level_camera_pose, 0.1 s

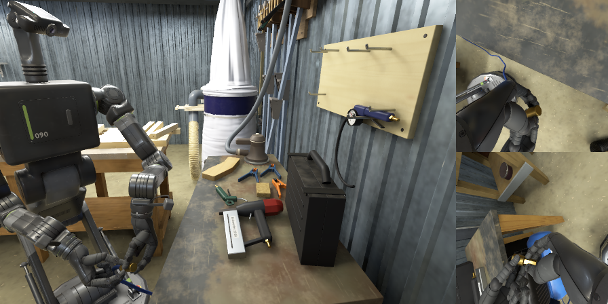R -294 532 543, 96 11 27, 7 82 -57, 9, tips 14 36 123, 24 59 125, 6 61 125, -10 40 60, -21 39 54. L -262 523 535, -37 59 -72, -35 -81 -47, 15, tips 10 -29 124, 25 -56 125, 9 -62 126, -10 -41 57, -21 -38 54. Camera 522, 0 33 94, 100 0 0
R426633386596511527507582443009t500500500i500500500m500500500r500500500l500500500 L435631384463559428465419453015t500500500i500500500m500500500r500500500l500500500

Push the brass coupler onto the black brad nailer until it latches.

R427633386595511528507582443000t507537477i495479490m499480488r500500499l500500499 L434630384463559428465419453000t509467486i495517493m496519490r500500499l501500501
